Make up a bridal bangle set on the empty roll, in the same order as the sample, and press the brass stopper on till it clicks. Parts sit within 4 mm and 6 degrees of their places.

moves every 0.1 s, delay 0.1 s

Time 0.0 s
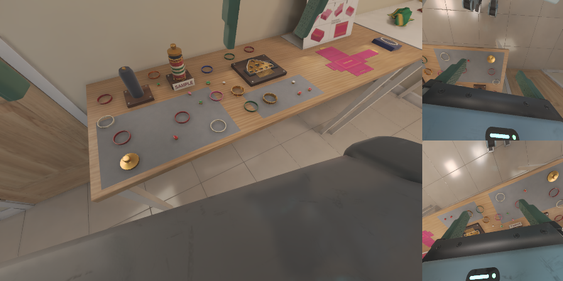C558 R521524311500600499404500472110e593494304 L446517270500600500404500472110e382492238

hold
B503498502
B510492506
B519485512
B528478518
B535473523
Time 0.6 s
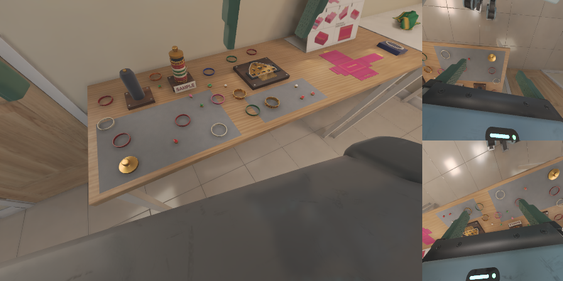C558 R521524311500600500404500472110e594494302 L446517270500600500404501472110e382492237

B539470525
B541469526
B540470526
B537472524
B532476521
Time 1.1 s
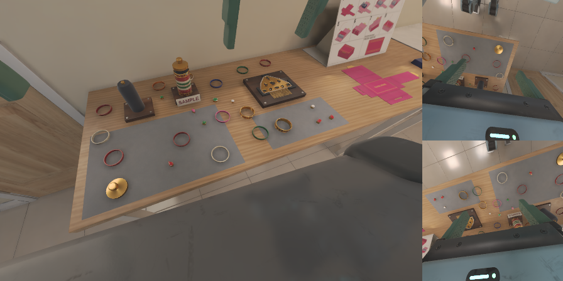C558 R521524311500600499404500472110e593493300 L446517270500600500404500472110e382492236

B524481516
B515488510
hold
hold
hold
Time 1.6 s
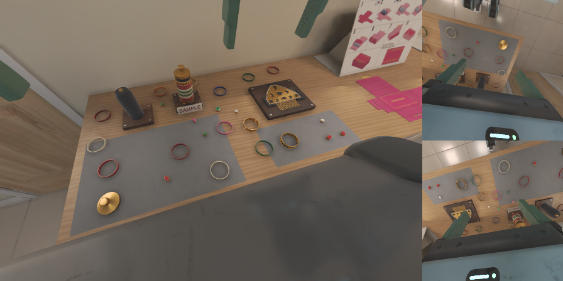C558 R521524311500600499404500472110e593493303 L446517270500600500404500472110e382491237

hold
hold
hold
hold
hold
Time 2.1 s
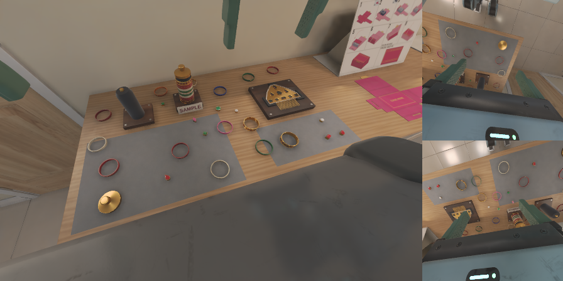C558 R521524311500600499404500472110e593493303 L446517270500600500404500472110e382492237

R500497499e497507507 L500497500e500503505
R500490499e490517518 L501490499e500504514
R500481499501500500500e486515520 L501482499501500500500e501500517
R500476500e490498510 L500476500e503494515
R500475499500500500500e496484500 L500475499e504488510
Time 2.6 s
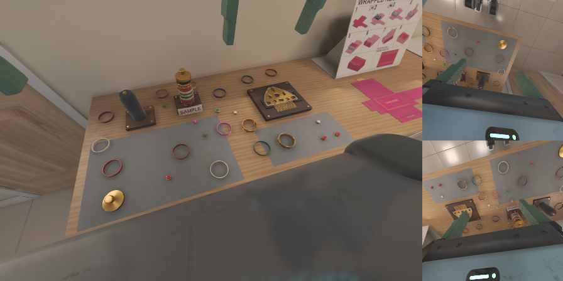C558 R521523313500600500404500472110e589504311 L446517272500600501404501472110e382498244

R500479499e500479496 L500479499e503484502
R500487501e501483497 L500487501e501484498
R499497502499500500500e500492499 L499496503499500500500
R499502502 L499501503
L500502501499500500500
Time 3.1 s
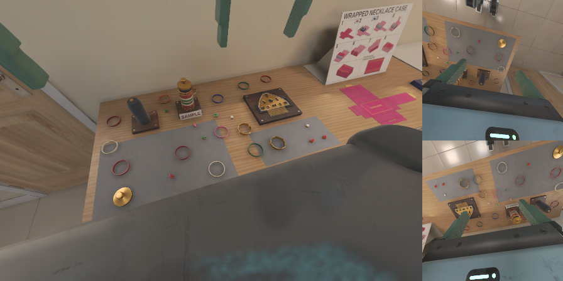C558 R519527318500600499404500472110e587506315 L444520277500600500404500472110e382502250

R500497500500500500500
R501498499
R501501500 L499501500
R502511503498506499500e507499497 L495508507499497500500e497498494
R505523507496513499495e513497494 L490516516497493499497e494497489
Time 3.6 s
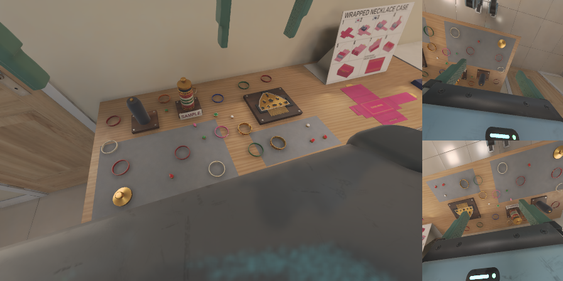C558 R520527318500600499404500473110e587507315 L444520277500600500404500471110e382502250

R508535510493521499500e519500493 L484523524495488498500e493499488
R510544512490529500495e520510496 L481529529494484498497e493507495
R509547514488533501500e520521499 L480533532494481497500e492517503
R508545514487535503496e521525500 L480533533494480496497e493521506
R508543513488536505500e525526497 L480533532493478495500e494520505
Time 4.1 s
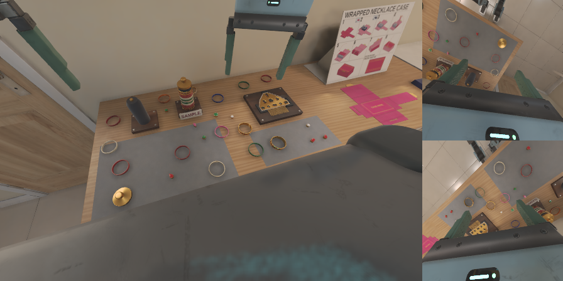C558 R524546323498599484401500515100e597510313 L436533290505599491414500449104e378505247

R508542512489537506496e527527493 L480533531493477494497e495520506
R508540512489536508500e530527489 L480533531494477493500e495519504
R508540513490536509496e531526485 L480534531495476493497e495521504
R508540513492536510500e533526481 L480534531495475492500e494521504
R509540513494536511496e534526476 L481533532496474491496
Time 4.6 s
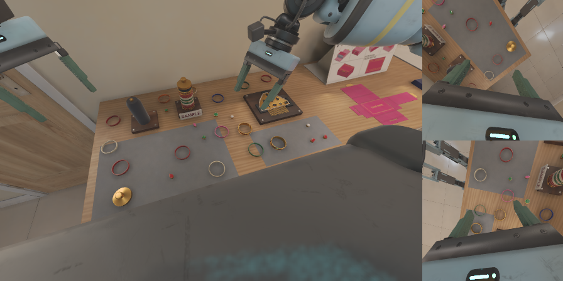C558 R528572330466590474440500580088e612525308 L424554309526595484448500415095e376516250

R510542513495536513500e532523473 L481533532497474491500
R510544514497536513496 L480534532498474490497
R510546513499535513500 L479534531499475490500
R509547512500533512500 L479534532500475490497
R507541509501527510500 L479534532501475490500
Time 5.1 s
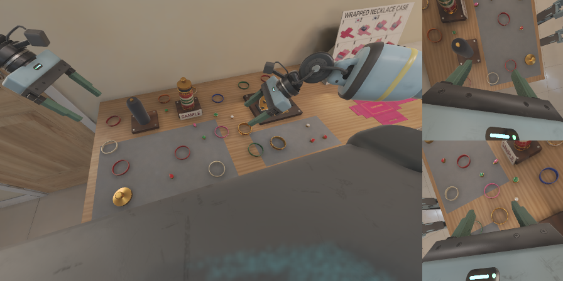C558 R534597337437578503504500600080e628538294 L412573327548588497494500400085e374528252

R504535505502520508500 L479535532502475490497
R501523502502512505500 L479536531503476490500
R500511501501506502497 L480537531503478491500
R500504501500502501497 L481539529504479492500e504522505
L483540527504480493496
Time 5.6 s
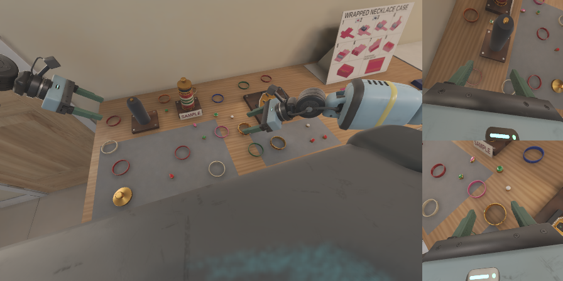C558 R535610339433571522531500595078e632543288 L402591343558578521535500406082e374542254

L487537520504484495500
L493532513504488496500
L497521507503493498500
L499510503501497499500
L501504501
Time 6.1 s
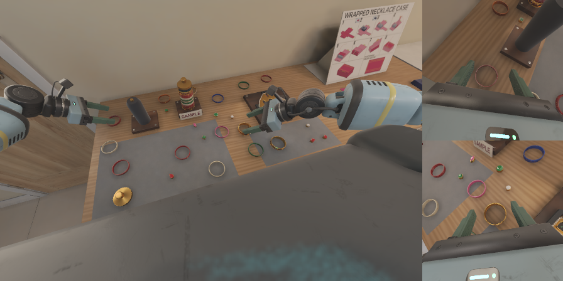C558 R535610339433571522531500595077e632543288 L395610352557571542559500419078e377553255

L501502500
hold
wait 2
R499508501501501500500
R498516502501501500497
R498518501
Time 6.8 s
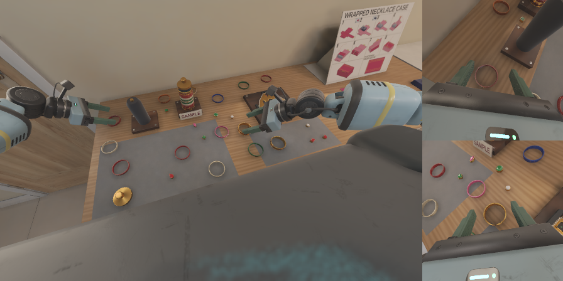C558 R535612340433571523532500595077e632544289 L395610352557571542559500420078e377554255

R498516500500500500496
R499511500
hold
hold
R500500500500500500481
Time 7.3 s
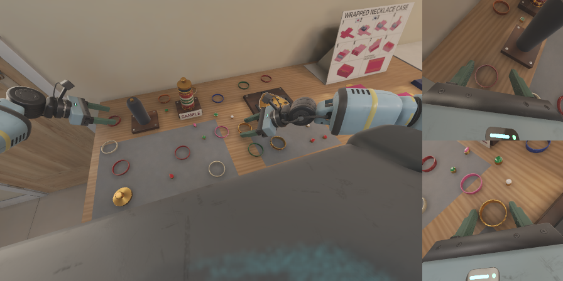C558 R535619340433571523532499595070e630546291 L395610352557571542559500420078e377554255

hold
hold
hold
R499498500
R492488501500500500490
R482477502e494492509
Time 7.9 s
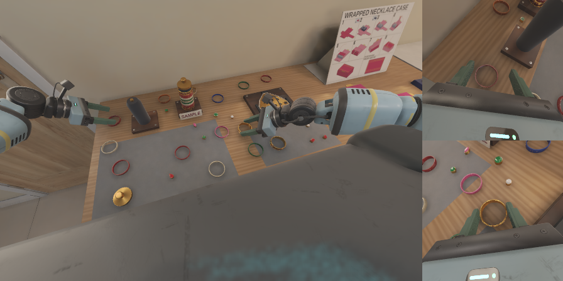C558 R534618340433571523532499595058e630546291 L395610352557571542559500420078e377554255

R467474503e486492519
R454476504e475496529
R448479505e468497533
R448480505e465497532
R448481505e462497530
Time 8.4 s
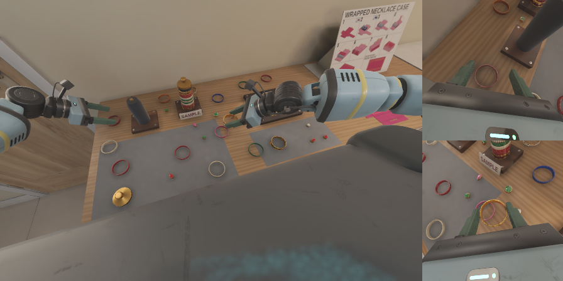C558 R515606342433571523532499595058e620543303 L395610352557571542559500420078e377554255

R448482504e460498528
R448481505e459497525
R449483504e455494523
R448482505
R448482505
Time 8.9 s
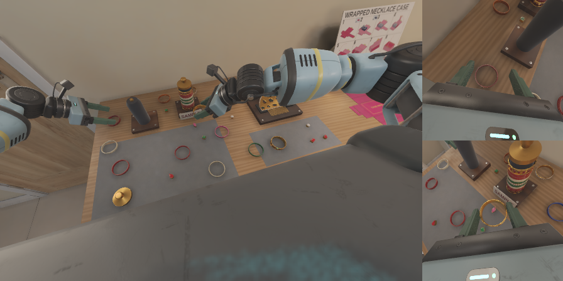C558 R487596345433571523532500595058e597540318 L395610352557571542559500420078e377554255

R448483505
R448484505e450492510
R448485505
R448484505
R447486504
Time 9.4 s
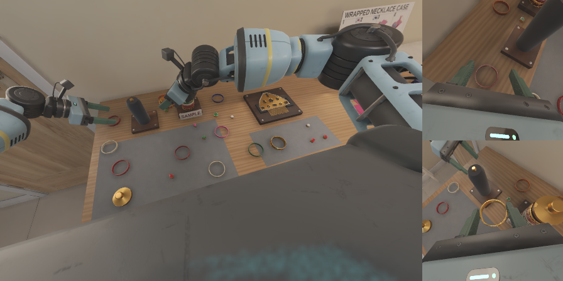C558 R457587348433571523532500595058e569537325 L395610352557571542559500420078e377554255

R448487505
R454489504e453496493
R462491503e460496492
R476494503
R490498502
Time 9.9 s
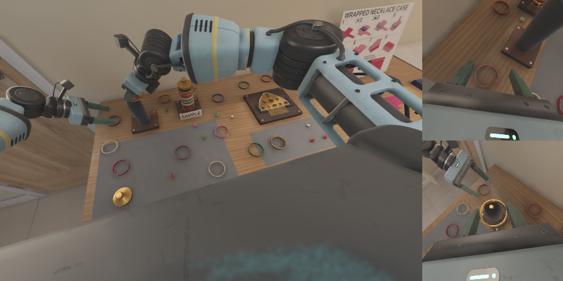C558 R431581350433571523532500595058e543536322 L395610352557571542559500420078e377554255

R497498502
hold
hold
hold
hold
R498508499
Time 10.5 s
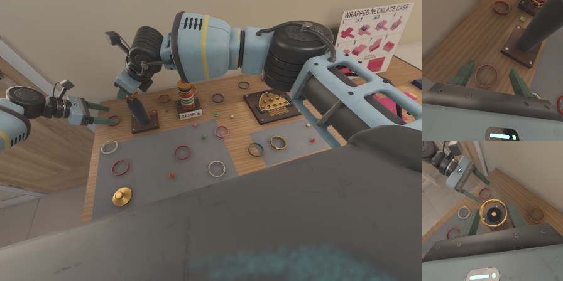C558 R428580351433571523532500595058e540536321 L395610352557571542559500420078e377554255

R496517498
R496521499
R499523500
R500529500
R500536500 L499501500
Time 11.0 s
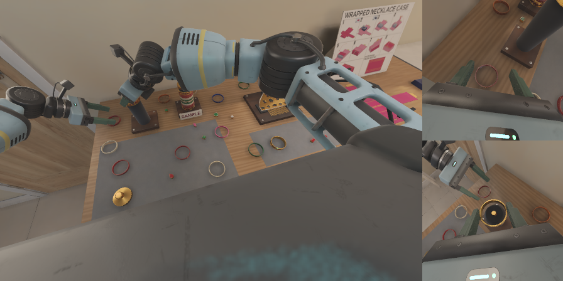C558 R427588350433571523532500595058e538540321 L395610352557571542559500420078e377554255

R500541500 L496506502
R500542500 L493512503500499500497
R500538500 L495515502
R500531501e495515496 L498514501500500500493
R500518500 L500509501
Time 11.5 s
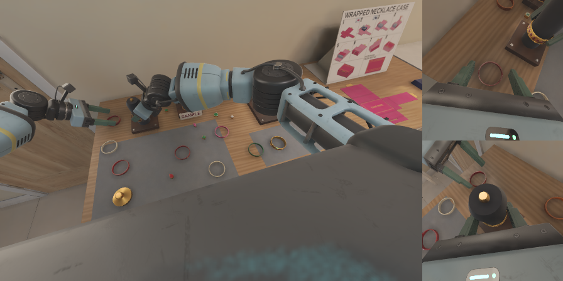C558 R427610350433571523532500595058e536553319 L393614353556571542560500420075e379557256

R500507500 L500505500
hold
hold
R500500500500500500520 L500500500500500500481
hold
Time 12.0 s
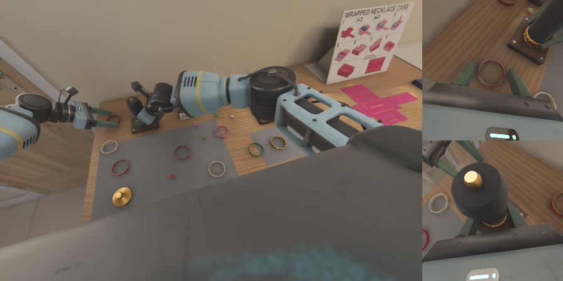C558 R427615350433571523532500595058e535555318 L393617353557571542560500420070e380558257

hold
hold
R502498499 L500498500
R513490496 L502487500500500500490
R525479494 L505474500e492483494
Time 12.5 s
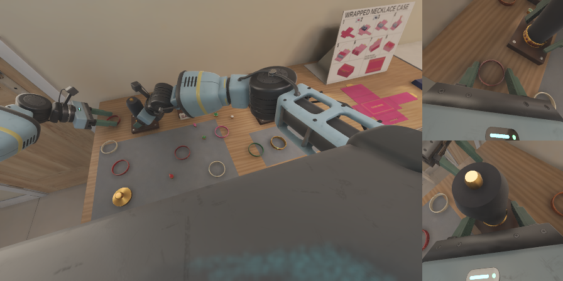C558 R427614350433571523532500595078e535554318 L393617353557571542560500420058e380558257

R531468500499503500500 L513463500e489477492
R530461509499507500500 L520458500e490476491
R528460520500510500500 L524459499e491477492
R525459528500512500500 L527459500
R526465533499513500500 L531463499
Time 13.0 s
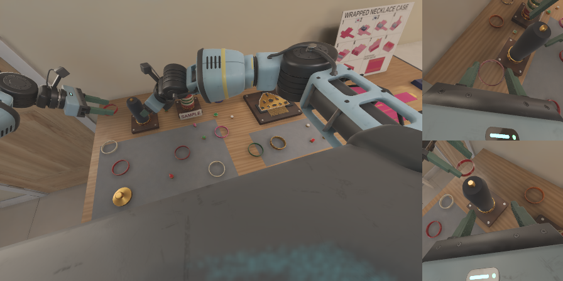C558 R442597353435570529541500591078e552543324 L401597353556571543560500420058e374547254

R527466537500513500500 L534463499
R532473539500515500500e515483501 L537471497
R536478539500516500500e517484500 L540478497
R540485538500516500500 L539485497
R544491536500517500500 L533492497
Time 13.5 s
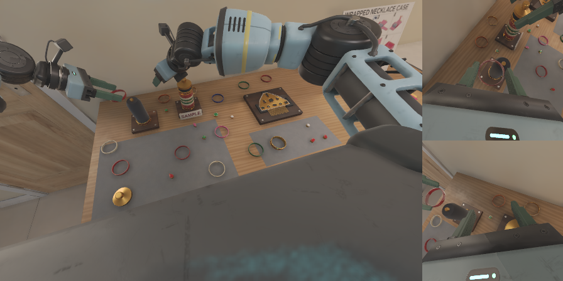C558 R459580373446571545564500577078e561534325 L421580352556571542560500420058e374537253

R547498533500518500500 L521498498
R548501531500518500500 L510498500
R550506529500518500500e522500498 L504500500
R551509526500518500500e521500498
R552511524500519500500e520503497 L500500500e499497499
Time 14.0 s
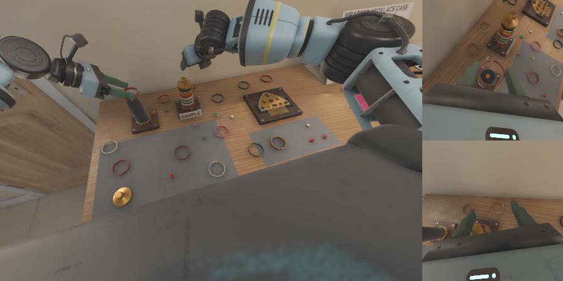C558 R485579391463571560586500552078e573533324 L431578351557571542560500420058e375535255

R552512522500519500500e518505497
R552513521500519500500e516506497
R552516520500519500500e515507497
R552517520500518500500e514508497
R552515520500518500500e512507497 L500499500
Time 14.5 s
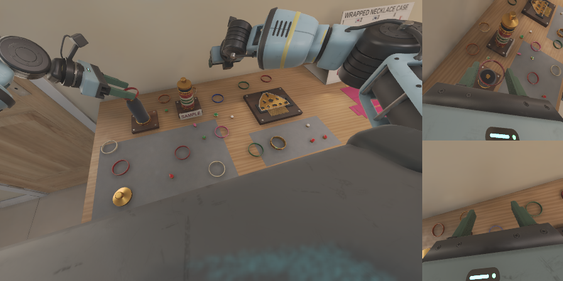C558 R514587403487571569598500518078e584536322 L431578351557571542560500420058e375534255

R552516519500517499500e510508497
R552517518500517499500e508508497
R551516518500517500500e505508498
R551516519500516500500e504509498
R550518519500515500500e501510499
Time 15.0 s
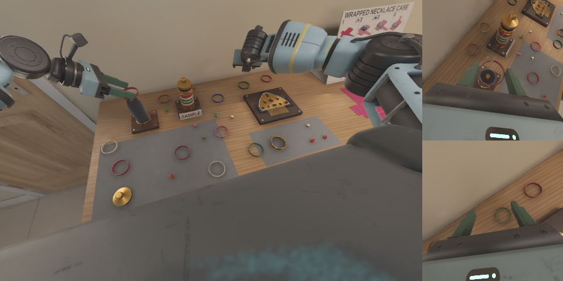C558 R540594412509571570599500488078e589540321 L431578351557571542560500420058e375534255

R550518519500514500500e498510500
R549518520501513500500
R546520520501512500500
R538522516500510500500
R527522512500507500500
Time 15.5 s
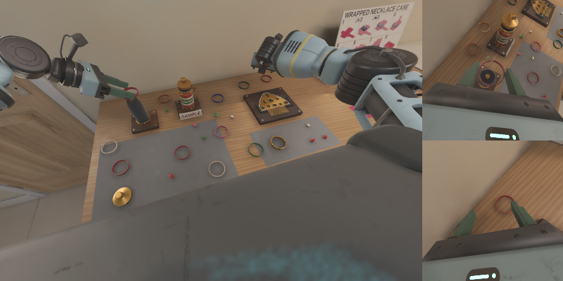C558 R570606424528571565591500459078e586547321 L431578351557571542560500420058e375534255

R514516507500504500500
R504508503500502500500
R500503501
R500502500
hold
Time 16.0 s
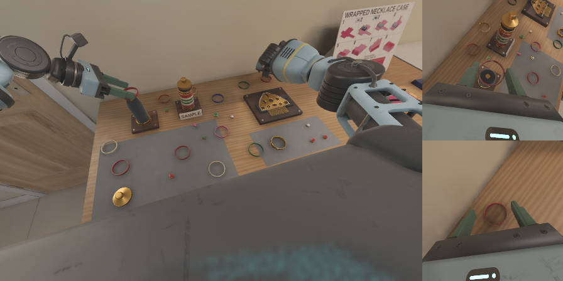C558 R578613427533571562588500453078e580552322 L431578351557571542560500420058e375534255

hold
hold
hold
L497507500
R500500500500500499500 L495515500501500500500
L495520500
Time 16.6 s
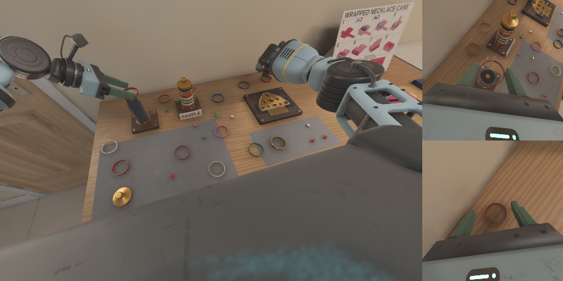C558 R578613427533571562588500453078e579553322 L430579351557571542560500420058e375535255

L498521500
L499526501
R500501500 L500531500
R501506501 L500536500
R502511501501500500497 L500539500e504516503
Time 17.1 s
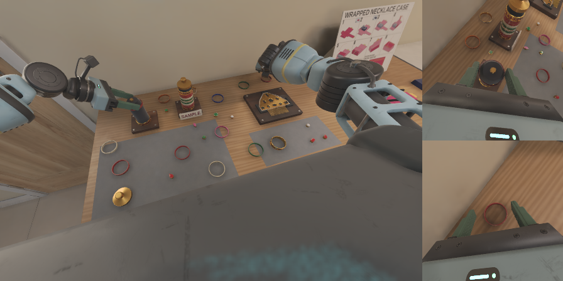C558 R578614427534571562588499453078e579553322 L429593351557571542560500420058e375542255

R502513501 L500536500
R501512501500500500495 L500528500
R500508500 L500518500
R499504500 L500507501
L500501500
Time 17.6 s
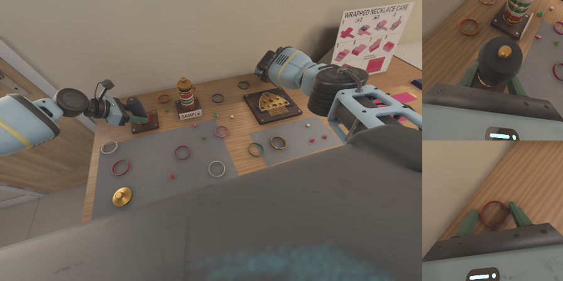C558 R578620428534570562588500453070e576556322 L429610351557571543560500420058e377550256

hold
hold
R501500500500501500481 L500501500500500500520
hold
R500500500500500500500
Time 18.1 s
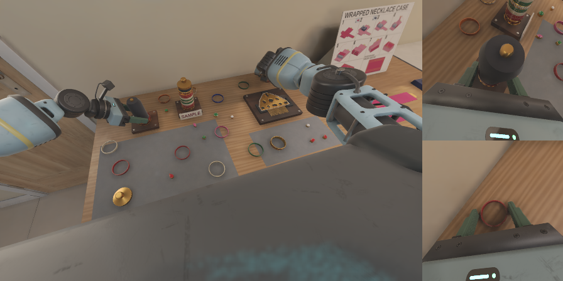C558 R579620428534570562588500452060e575557322 L429610351557571543560500420068e377551256

R499500500
R499498500 L499498499
R495486497 L492492494
R488473494500499500490 L483486487
R475468487500495500500 L476487478
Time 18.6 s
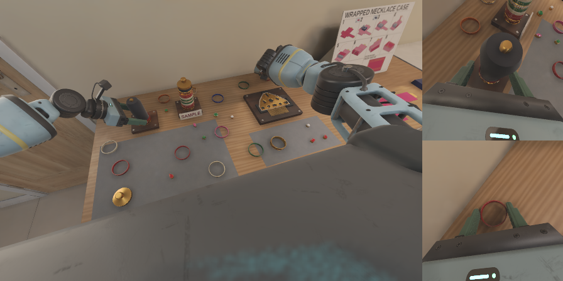C558 R577616427534570562588500452058e577555322 L427608349556571543560501420078e376550255

R463470480500492500500 L472495470
R457473477500490500500 L471502467
R455475477499488500500e513481498 L471507466e483499466
R454477477499487500500e508482499 L472510466e486499466
R453478476500486500500 L473509467
